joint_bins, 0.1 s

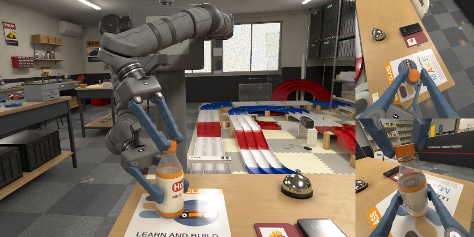R joints 14 -9 -3 75 -139 43 -77, 675 -6 764, 75 59 -31, 62 -79 0, 60. L joints 88 -15 -116 42 -136 103 83, 675 -5 885, 32 47 -82, 81 -59 -2, 32. Camera 1216 2 1049, -98 2 -21, 3 100 -3

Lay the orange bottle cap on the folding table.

128 128 128 128 128 128 128 113 125 122 127 113 129 131 123 56
